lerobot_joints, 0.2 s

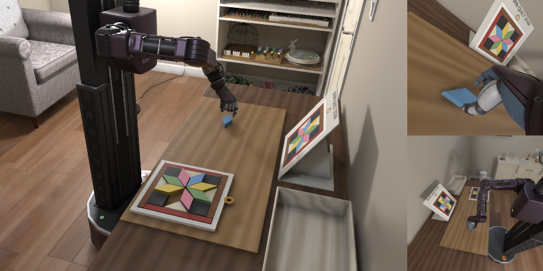R joints 91 -13 -122 95 57 -81 133, 420 139 68, 0 0 -100, 97 -23 0, 31, tips 13 9 104, 12 69 106, 6 37 62, -8 34 55, -18 33 50. Torso joints 647. Base. Camera 923 -1150 824, -36 76 -54, 89 45 3
{"j1.pos": 91.1, "j2.pos": -13.2, "j3.pos": -122.4, "j4.pos": 95.2, "j5.pos": 56.8, "j6.pos": -80.5, "j7.pos": 133.5, "grip.pos": 39, "thumb_x.pos": 12.5, "thumb_y.pos": 8.8, "thumb_z.pos": 104.3, "index_x.pos": 12.5, "index_y.pos": 69.1, "index_z.pos": 105.6, "middle_x.pos": 5.6, "middle_y.pos": 36.6, "middle_z.pos": 61.9, "ring_x.pos": -8.2, "ring_y.pos": 33.7, "ring_z.pos": 55.1, "little_x.pos": -17.9, "little_y.pos": 32.5, "little_z.pos": 49.8, "t1.pos": 646.6, "forward.pos": 0.0, "left.pos": 0.0, "turn_left.pos": 0.0}

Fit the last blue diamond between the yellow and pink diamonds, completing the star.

{"j1.pos": 88.3, "j2.pos": -13.2, "j3.pos": -122.9, "j4.pos": 93.4, "j5.pos": 54.3, "j6.pos": -80.8, "j7.pos": 132.6, "grip.pos": 39, "thumb_x.pos": 12.5, "thumb_y.pos": 9.0, "thumb_z.pos": 104.3, "index_x.pos": 12.5, "index_y.pos": 69.3, "index_z.pos": 105.6, "middle_x.pos": 5.6, "middle_y.pos": 36.6, "middle_z.pos": 62.0, "ring_x.pos": -8.3, "ring_y.pos": 34.0, "ring_z.pos": 54.4, "little_x.pos": -17.7, "little_y.pos": 32.5, "little_z.pos": 49.9, "t1.pos": 647.7, "forward.pos": 0.0, "left.pos": 0.0, "turn_left.pos": 0.0}
